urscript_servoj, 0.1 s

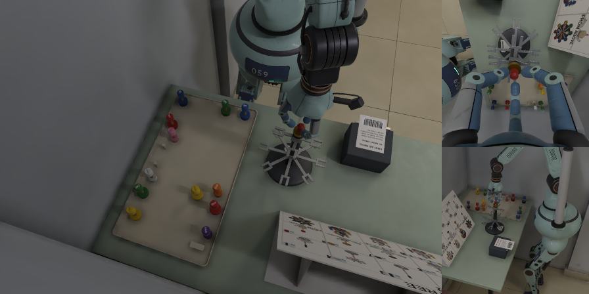R joints -23 11 123 -4 41 52, 358 147 1025, 1 -1 -100, 90 -44 2, 25, tips 0 -21 147, 18 10 146, -18 10 146. Torso joints 313. Base. Camera 770 129 1677, -41 -20 -89, -32 95 -7
servoj([-0.4014, 0.1986, 2.1449, -0.0769, 0.7138, 0.9146])
rq_move(209)
set_thumb([0.000, -0.021, 0.147])
set_index([0.018, 0.010, 0.146])
set_middle([-0.018, 0.010, 0.146])
set_torso([0.313])
set_base([0.000, 0.000, 0.0000])

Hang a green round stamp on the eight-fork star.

servoj([-0.3483, 0.1519, 2.1312, -0.0653, 0.7725, 0.8808])
rq_move(197)
set_thumb([0.000, -0.024, 0.147])
set_index([0.021, 0.012, 0.146])
set_middle([-0.022, 0.012, 0.146])
set_base([0.000, 0.000, 0.0004])
